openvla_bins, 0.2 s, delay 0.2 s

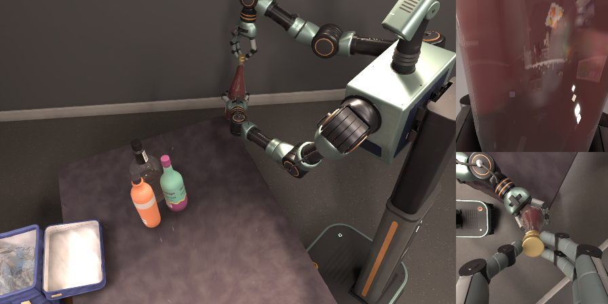R 58 -384 1570, -11 75 66, -77 -48 42, 20, tips 0 -19 145, 12 19 146, -12 18 146. L 34 -264 1735, -3 -67 74, -99 -6 -10, 24, tips 0 25 143, 12 -16 143, -12 -16 143. Camera 1235, -7 -67 -74

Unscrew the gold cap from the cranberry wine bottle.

128 128 128 136 71 77 9 128 128 128 128 127 128 128 127 128 128 128 128 128 128 128 18 128 128 128 128 128 128 128 128 128
